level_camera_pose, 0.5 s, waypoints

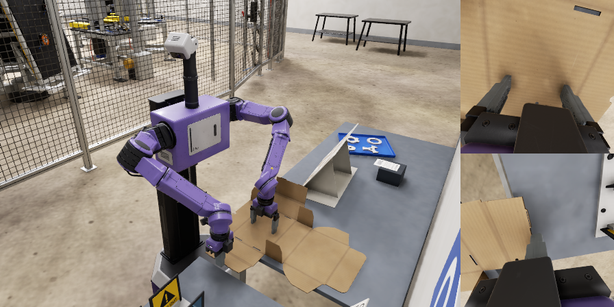R -35 911 871, -1 100 -1, -62 -1 -78, 0. L 143 938 1102, 0 100 0, -79 0 62, 93. Base. Camera 1733, 0 47 88, 100 0 0
R491728468499600499438499422000 L536735526500600500421500562093 B500500500

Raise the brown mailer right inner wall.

R500719479500600500438500422000 L536736526500600500422500563094
